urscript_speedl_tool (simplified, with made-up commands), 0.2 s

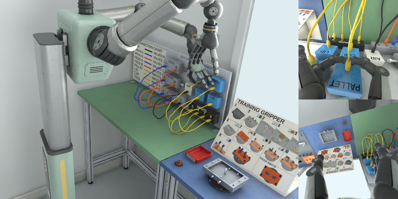R 263 370 1164, 0 100 0, -48 0 88, 126, tips 0 -75 145, 23 74 147, 0 74 147, -23 74 147. L 309 585 1495, 20 98 0, -58 12 80, 18, tips 0 19 131, 23 -102 129, 0 -17 132, -23 -104 128. Base. Camera 1707, 3 42 91, 100 -6 0

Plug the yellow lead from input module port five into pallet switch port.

right: speedl(in_tool([0.000, 0.000, 0.000, 0.00, 0.00, 0.00]), a=5)
right: rq_move(0)
right: set_thumb([0.000, 0.000, 0.000])
right: set_index([0.000, 0.000, 0.000])
right: set_middle([0.000, 0.000, 0.000])
right: set_ring([0.000, 0.000, 0.000])
left: speedl(in_tool([0.000, 0.000, 0.000, 0.00, 0.00, 0.00]), a=5)
left: rq_move(224)
left: set_thumb([0.000, -0.014, -0.001])
left: set_index([0.000, 0.000, 0.000])
left: set_middle([0.000, 0.015, -0.003])
left: set_ring([0.000, 0.005, 0.005])
set_base([0.000, 0.000, 0.00])
